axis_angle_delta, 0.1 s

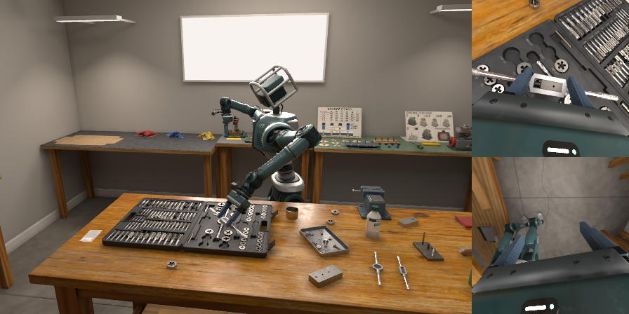R 301 -368 241, 0 1 -100, 0 -100 -1, 110. L 354 591 83, 64 31 -71, 44 -90 0, 70. Base. Camera 397 1893 756, -7 -95 -29, -100 7 -1

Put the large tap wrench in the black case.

right position: 0.0 0.0 0.0
left position: 2.0 -2.8 0.1; rotation: -0.06 0.15 -0.99 9.1; gripper: 6.0
